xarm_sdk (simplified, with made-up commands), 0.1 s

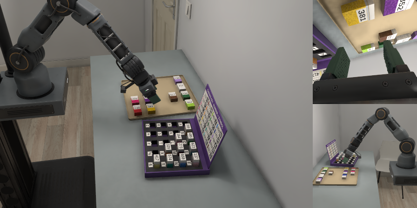R 570 -114 98, 49 15 -86, -5 99 14, 65. Base. Camera 383 -1138 804, 15 79 -59, 98 -18 2
arm.set_servo_cartesian([569.7, -114.2, 98.0, 170.6, 29.2, 178.1])
arm.set_gripper_position(591)
base.move(0.0, 0.0, 0.0)

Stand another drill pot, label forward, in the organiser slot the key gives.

arm.set_servo_cartesian([596.2, -66.5, 95.3, 171.0, 25.8, 179.3])
